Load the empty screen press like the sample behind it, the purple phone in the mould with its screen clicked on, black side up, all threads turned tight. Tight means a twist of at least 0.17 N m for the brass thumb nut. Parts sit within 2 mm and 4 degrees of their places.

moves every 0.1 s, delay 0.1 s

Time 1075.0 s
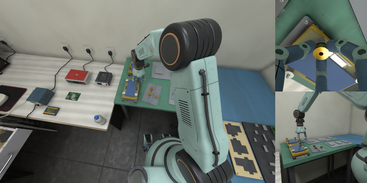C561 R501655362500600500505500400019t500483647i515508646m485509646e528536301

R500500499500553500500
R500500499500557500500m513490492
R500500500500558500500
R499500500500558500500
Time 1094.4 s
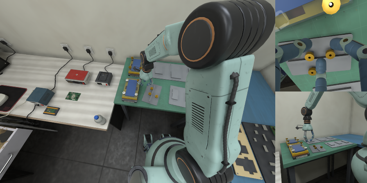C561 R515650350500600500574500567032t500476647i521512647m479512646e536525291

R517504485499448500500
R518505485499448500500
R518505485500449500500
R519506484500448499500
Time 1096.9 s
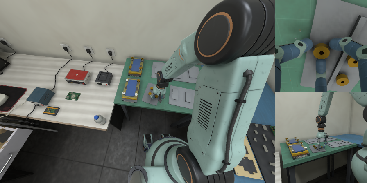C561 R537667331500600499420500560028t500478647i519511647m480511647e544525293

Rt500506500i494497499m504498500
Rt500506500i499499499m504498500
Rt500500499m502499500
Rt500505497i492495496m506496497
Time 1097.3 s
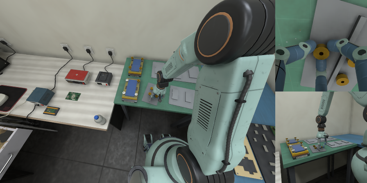C561 R537667331500600499420500560021t500483648i516510647m483510647e544525293

Rt500509495i486492493m511493493
Rm512493493
Rt500510496
hold
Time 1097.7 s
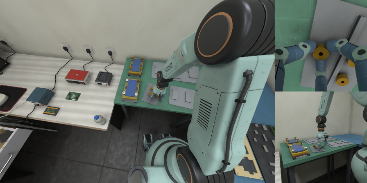C561 R537667331500600499420500560019t500483647i515509646m484509646e544525293

hold
R500493500
R500486500500499500500
R497480499500495500500
R493478499500489500500
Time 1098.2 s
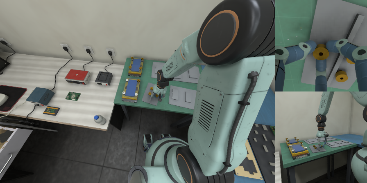C561 R537663331500600499419500559019t500483647i515509646m484509646e544522289

R483480501500476500500
R474485502500462500500
R467489503500453500500t500510495i488493494m512493494
R464491503500449500500t500511495i486492493m514492493
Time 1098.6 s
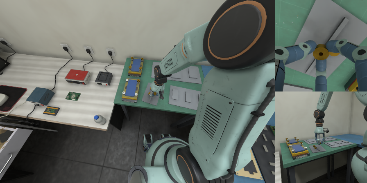C561 R530655331500600500404500527019t500483647i515509646m484509646e542519285

R462492502500447500500t500513494i484491492m515491492
R462493502499447500500i484490491m516491491
R462494502499446500500
R462496502500447501500
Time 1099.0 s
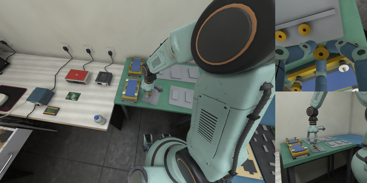C561 R514652332501600499413500451018t500484646i514508646m484509646e536520284

R460496502500447501500
R459497503500447500500
R457498503500447501500
R456499503500448501500
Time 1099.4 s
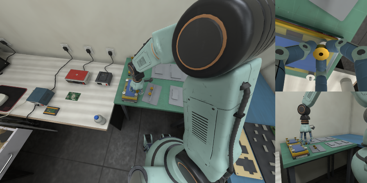C561 R494650334501600499485499401018t500484646i515508646m484509646e526523285

R455501502500452500500
R457503502500460500500
R468506502500476501500i484492491
R481507502500491501500
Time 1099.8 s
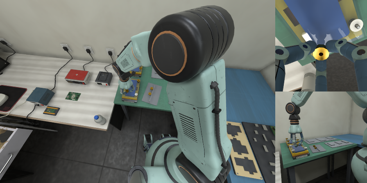C561 R477651334501600499545499411018t500484646i515508646m484509646e518527287

R492505501500498501500t500511495i486493493m514492493
Rt500509496i489494495m512493494
hold
hold
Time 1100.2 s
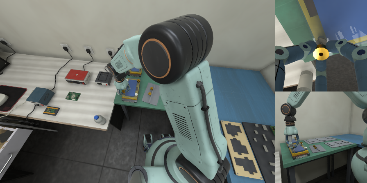C561 R472653335500600499552499415019t500484646i515509647m484509646e515530288

Ri488494494
R500502500
hold
R500502500
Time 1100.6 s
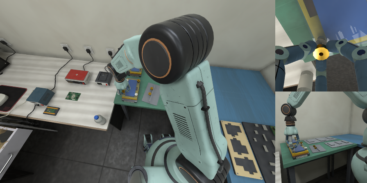C561 R472653335500600499552500415019t500484646i515509647m484509646e515530288

R501502500
R501503500
R500502500
R500502500
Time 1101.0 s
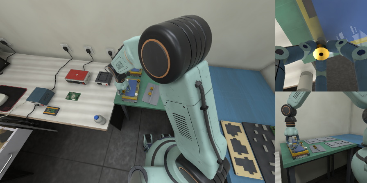C561 R472654335500600499552500415019t500483646i515509647m484509646e515531289

R500502500m513493493
R500502500m512494494
hold
Ri488494494m513494493
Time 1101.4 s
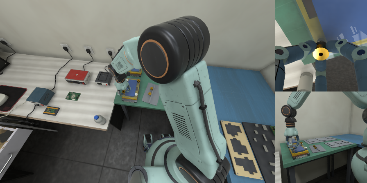C561 R472655335500600499552500415018t500483647i514508647m484509646e515531289

Rt500511495i486493493m515493492
Rt500512494i485492492m517492491
R500501500500502500500t500513494i484492492m517491491
R500501499500514500500
R500500499500529500500
R500500499500543500500
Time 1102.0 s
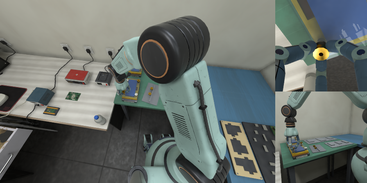C561 R472655335500600500539500408018t500484646i515508647m484509646e515531289

R500501499500553500500
R500501499500556500500
R500500499500558500500
R500500499500557500500
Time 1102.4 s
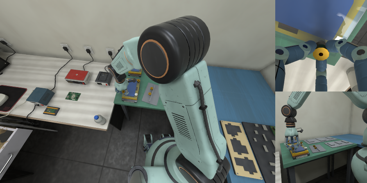C561 R472655335500600500463500407018t500484646i515508647m484509646e515531289

R500501499500558500500
R500501499500557500500
R500500499500557500500
R500500500500558500500
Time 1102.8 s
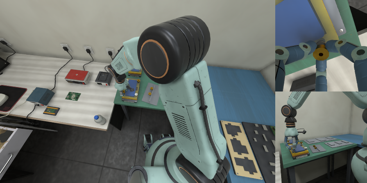C561 R472655334500600500402500479018t500484646i514508647m484509646e515531289

R499501500500558500500
R499501500500558500500i483493491
R499500500500557501500
R500501500500557501500
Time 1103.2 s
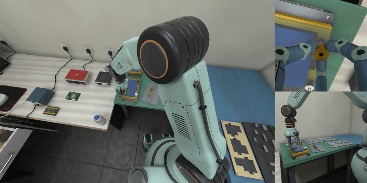C561 R472655334500600499420500561018t500484646i514508647m484510646e515531289

R500501500500558500500
R500500500500558500500
R500501501500558500500
R500501501500558500500
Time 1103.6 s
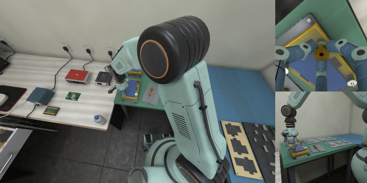C561 R472655334500600500484500599018t500484646i515508647m484510646e515531289

R500500501500557500500
R501501501500557500500
R501501500500557500500
R501500500500558500500i483494491m517489490
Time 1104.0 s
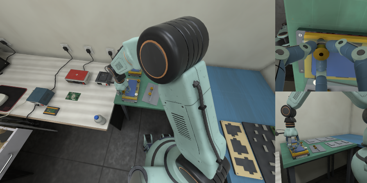C561 R472655335500600500565500576018t500484646i515508647m484510646e515531289

R501501500500558500500
R501501500500558500500
R501500500500558500500
R501501499500558500500
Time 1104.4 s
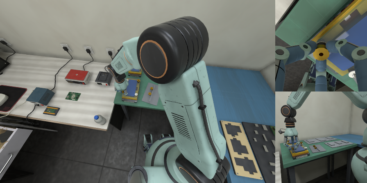C561 R472655335500600499600500500018t500484646i514509647m484509646e515531289

R501501499500554500500
R501500499500533500500
R501500499500512500500
hold
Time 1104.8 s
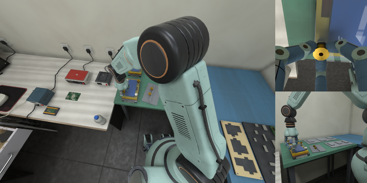C561 R472655335500600500581500441018t500484646i514509647m484509646e515531289

hold
R500500499500492500500t500509495i487495494m513493493
R500500498500483500500t500503498i496498498m505497498
R500500498500467500500t500499500i501500500m499501500
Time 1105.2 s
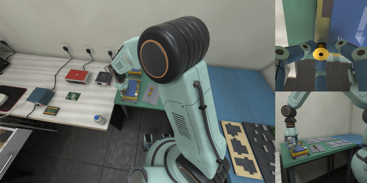C561 R472655335500600500587500450019t500483646i514509647m484508646e515531289

R500500498500452500500t500497500i503501500m497502500
R500500499500445499500t500497500i503502500m497503500
R500500499500443499500
R500500500499443500500m500501500
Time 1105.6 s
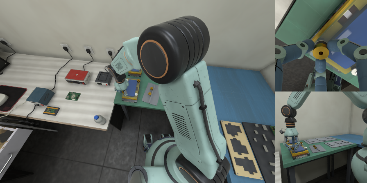C561 R472655335500600500597500525026t500479647i518510647m481511646e515531289

R500500500499445500500t500499500i501501500
R500500500500445500500
R500500500500445500500i501500500
R500500500500444500500
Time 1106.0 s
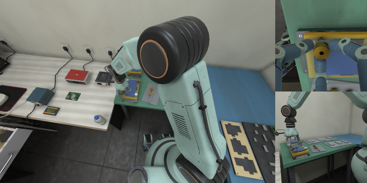C561 R472655334500600499547500588027t500479647i518511647m481511646e515531289

R500500500500444500500
R500500500500445500500
R500500500499445500500
R500500500499445500500
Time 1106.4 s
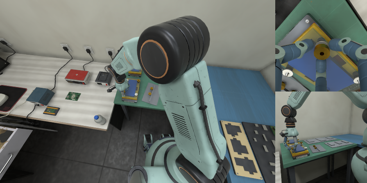C561 R472655334500600499465501594027t500478647i519511647m481511646e515531289

R500500501500444500500
R500500500500444500500
R500500500500445500500
R500500500500444500500
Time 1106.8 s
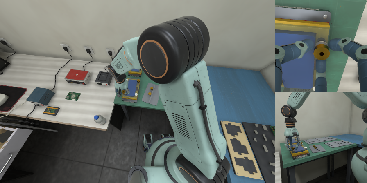C561 R472655335500600499412500547027t500478647i519511647m481511646e515531289

R500500500500444500500
R500500500500444500500
R500500500500445500500
R500500500500445500500
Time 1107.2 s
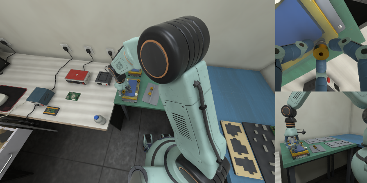C561 R472655335500600499406500466027t500478647i519511647m481511646e515531289

R500500500500444500500
R500500500500444500500
R500500500500444500500
R500500500500445500500
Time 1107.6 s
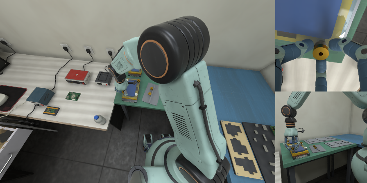C561 R472655335500600499463499407027t500478647i519511647m481511646e515531289

R500500500500447500500
R500500500500460500500
R500500500500475500500t500505500i495497500m503498501
R500500500500488500500
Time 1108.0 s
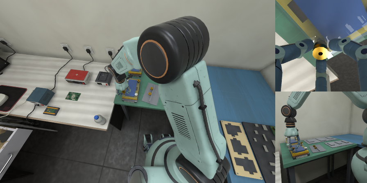C561 R472655335500600499529499404027t500479647i519511647m481511646e515531289

Rt500505500i495497500m504498500
Rt500500499i499499500m505497500
Rt500504498i495497498m504497498
Rt500509496i489494494m510494495
Rt500511496i487492493m512493493
hold
R500500500500502500500
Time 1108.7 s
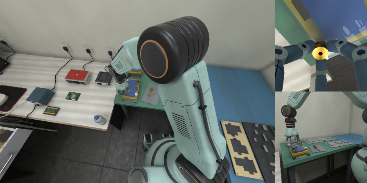C561 R472655335500600499535499406019t500482647i515509647m485509647e515531289

R500500500500514500500
R500500500500529500500
R500500500500543500500
R500500500500551500500
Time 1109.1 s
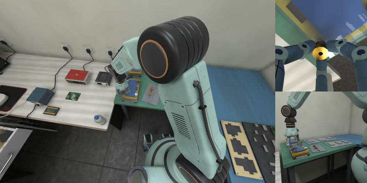C561 R472655335500600499514499401019t500482647i515508647m486509647e515531289

R500500500500554500500t500511495i487492493m511491493
R500500500500556500500t500513494i485491491m513490492
R500500500500556500500t500514493i483490490m514489491
R501500500500556500500
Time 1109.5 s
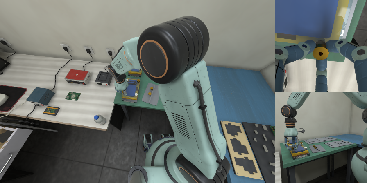C561 R472655335500600499431499428018t500483647i515508647m486509646e515531289

R501500500500556500500
R500500500500555500500t500513494m514488491
R500499500500556500500
R501499500500555500500
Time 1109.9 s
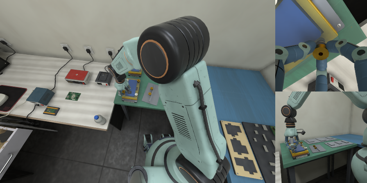C561 R472655335500600500400500503018t500483646i514509646m485509646e515531289

R501500500500555500500
R501500500500555500500
R501499500500556500500
R501500500500556500500
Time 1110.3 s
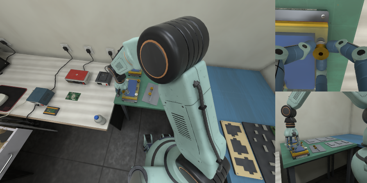C561 R472655335500600500434500576018t500483646i514509647m486509646e515531289

R501500499500556500500
R501499499500556500500
R501500499500556500500
R501500499500556500500
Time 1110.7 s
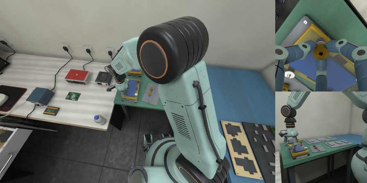C561 R472655335500600500513500599018t500483646i514509647m486509646e515531289

R501499499500556500500
R501500499500556500500
R500500499500555500500
R500500499500555500500i484489491m513487491
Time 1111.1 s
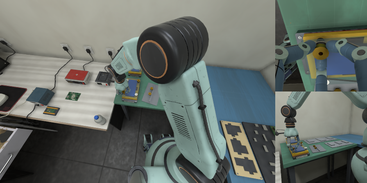C561 R472655335500600499576500565018t500483646i514509647m486509646e515531289

R500500499500556500500
R500500499500555500500
R500500499500556500500
R500500499500552500500
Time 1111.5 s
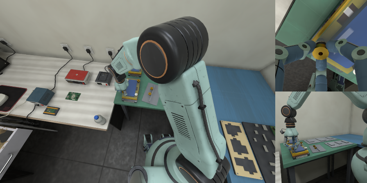C561 R472655335500600499598500478018t500483646i515508647m485509646e515531289

R500500499500532500500
R500499500500512500500
hold
R499500500t500512495i487491493m511490493
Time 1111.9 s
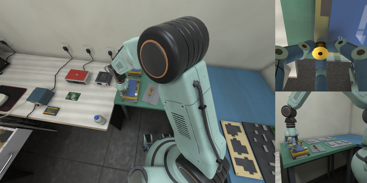C561 R472655335500600499581500442018t500482647i514508647m485508646e515531289

R499500500500499500500t500507497i492494496m507493496
R500499500500493500500t500502499i497498499m502498499
R500500500500484500500t500499500i501500500m499500500
R499500500500466500500t500497500i503501500m498502500
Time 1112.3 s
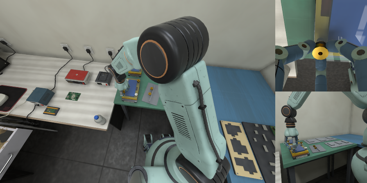C561 R472655335500600499585500448020t500481647i515509647m484508647e515531289

R499500499500450500500t500497500i503501500m497502500
R500500499500443500500i502501499
R500500500500441500500
R500500501500440500500
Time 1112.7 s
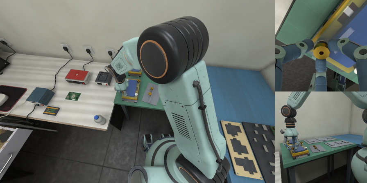C561 R472655334500600499600500508026t500478647i518510647m482510647e515531289

R500500500500441500500
R500500500500441500500i501500500
R500500500500441500500
R501500500500441500500
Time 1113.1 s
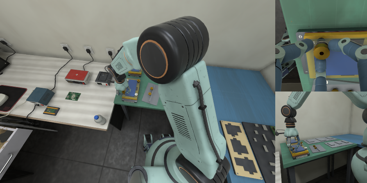C561 R472655335500600500556500583027t500478647i518511646m481510647e515531289

R501500500499441500500
R500500500499441500500
R499500500500441500500
R500500500500441500500
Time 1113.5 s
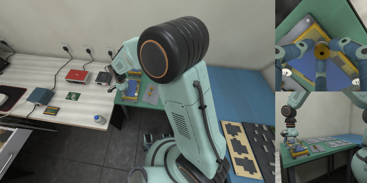C561 R472655335500600499461501592028t500478647i519511647m481510647e515531289

R500500500500440500500
R500500500500441500500
R500500500500441500500
R500500500500442500500
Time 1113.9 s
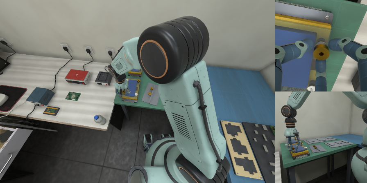C561 R472655335500600499407500537028t500478647i519511647m481510647e515531289

R500500500500440500500
R500500500500441500500
R500500500500440500500
R500500500500441500500
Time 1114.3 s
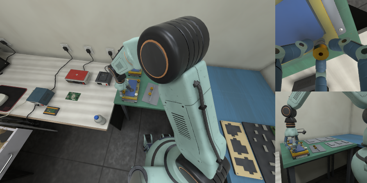C561 R472655335500600499413499451028t500478647i519511647m481510647e515531289

R500500500500442500500
R500500500500441500500
R500500500500444500500
R500500500500458500500
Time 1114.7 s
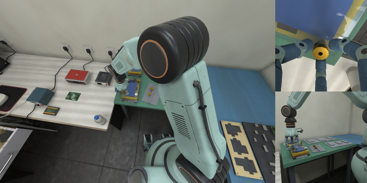C561 R472655335500600499493499400028t500478647i519511647m481510647e515531289

R500500500500474500500t500506500i496498500m505498500
R500500500500488500500
Rt500506500i496498500m505497500
Rt500500499i495498500m501499499
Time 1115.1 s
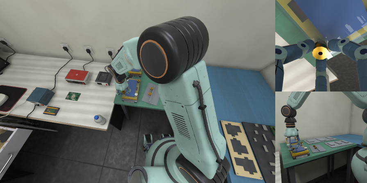C561 R472655335500600499527499404022t500481647i517510647m484510647e515531289

Rt500505498i496497498m505497497
Rt500510495i490494494m512493493
Rt500516493i485491491m517490491
Ri485491491m517490491
R500500500500502500500
R500500500500514500500
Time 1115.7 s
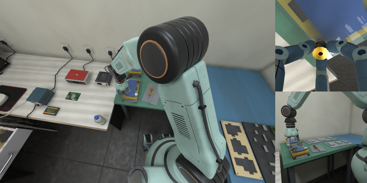C561 R472655335500600499527499404018t500483647i514509646m486509646e515531289

R500499500500529500500
R500500500500544500500m515489491
R500500500500554500500
R501500500500559500500
